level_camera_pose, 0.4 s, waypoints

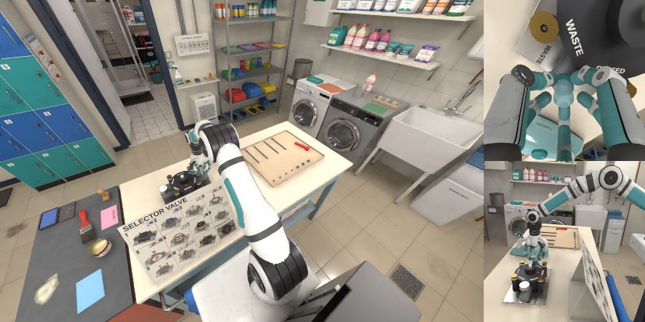R -242 757 686, -1 100 0, -30 0 95, 38, tips 0 -27 146, 26 -8 147, 16 22 146, -16 22 146, -26 -8 147. Base. Head -33 44. Camera 856, 0 70 71, 100 0 0
R439689421499600500470500595038t500500500i500500500m500500500r500500500l500500500 B500500500 E500500

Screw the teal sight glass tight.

R440689422500600499408500540038m500499500
